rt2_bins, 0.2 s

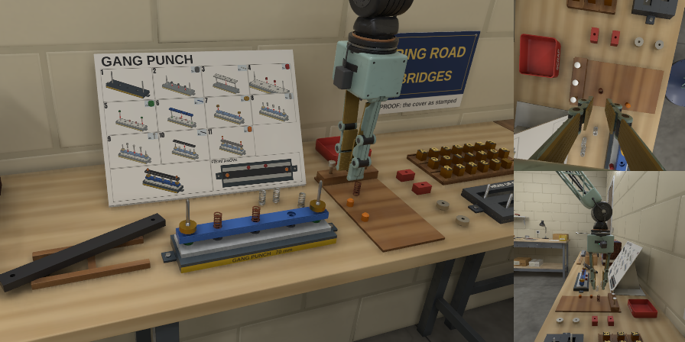R 886 132 84, 1 0 -100, -100 -1 -1, 32. Camera 142 645 533, 81 -33 -48, -35 -94 6

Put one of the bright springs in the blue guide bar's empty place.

0 128 161 130 128 128 128 209
